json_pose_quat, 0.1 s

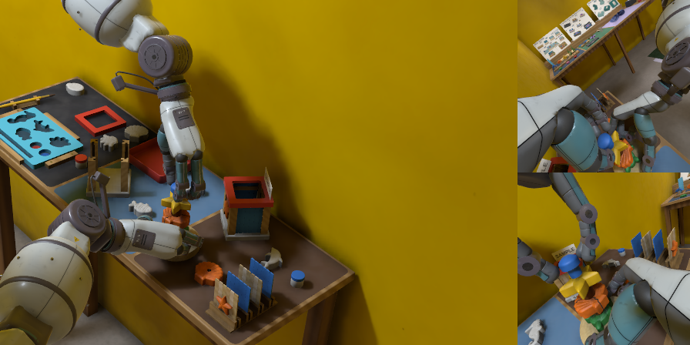R 627 71 31, 51 61 -60, 76 -65 -1, 50, tips 25 10 154, 23 105 155, 9 55 86. L 630 77 154, 1 0 -100, -18 98 0, 31, tips 21 -32 153, 34 -84 154, 9 -84 154. Base. Camera 205 -1217 1166, 34 74 -58, 93 -35 10
{"right": {"position": [0.627, 0.071, 0.031], "rotation": [0.192, -0.813, -0.373, -0.403], "gripper": 0.050, "thumb": [0.025, 0.010, 0.154], "index": [0.023, 0.105, 0.155], "middle": [0.009, 0.055, 0.086]}, "left": {"position": [0.630, 0.077, 0.154], "rotation": [0.003, -0.089, 0.996, 0.002], "gripper": 0.031, "thumb": [0.021, -0.032, 0.153], "index": [0.034, -0.084, 0.154], "middle": [0.009, -0.084, 0.154]}, "base": [0.000, 0.000, 0.000]}

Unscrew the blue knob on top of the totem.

{"right": {"position": [0.627, 0.070, 0.024], "rotation": [0.190, -0.815, -0.374, -0.400], "gripper": 0.034, "thumb": [0.019, 0.015, 0.153], "index": [0.022, 0.099, 0.155]}, "left": {"position": [0.631, 0.076, 0.153], "rotation": [0.003, 0.063, 0.998, 0.002], "index": [0.033, -0.085, 0.154]}}
